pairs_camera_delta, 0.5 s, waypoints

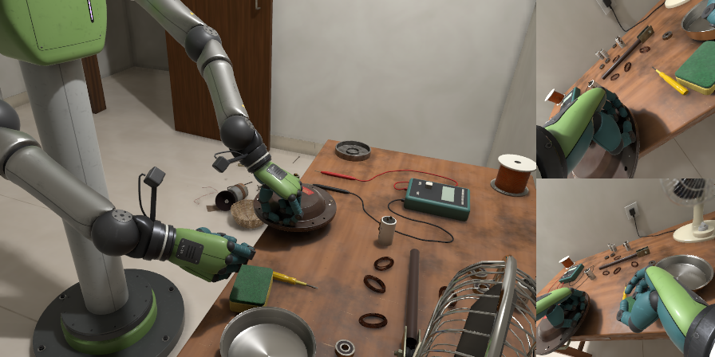R -49 122 784, 52 11 84, 80 28 -53, 5, tips 18 33 107, 18 61 108, 6 44 74, -10 40 66, -22 39 59. L 32 99 943, 6 89 46, -89 -16 43, 3, tips 19 -33 106, 19 -57 109, 7 -44 69, -9 -40 61, -21 -39 55. Camera 1318, 1 -87 -50

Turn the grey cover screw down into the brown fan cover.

R: position x=+0 y=+0 z=+0 grip=+1 thumb thumb_x=+0 thumb_y=-1 thumb_z=+0 index index_x=+0 index_y=+0 index_z=+0 middle middle_x=+0 middle_y=+0 middle_z=+0 ring ring_x=+0 ring_y=+0 ring_z=+0 little little_x=+0 little_y=+0 little_z=+0 | L: position x=-2 y=+0 z=+1 rotation rx=+1.0 ry=-20.5 rz=-12.1 grip=+10 thumb thumb_x=-2 thumb_y=+7 thumb_z=+1 index index_x=-2 index_y=-7 index_z=-1 middle middle_x=+0 middle_y=+0 middle_z=+4 ring ring_x=+0 ring_y=+0 ring_z=+3 little little_x=+0 little_y=+0 little_z=+4
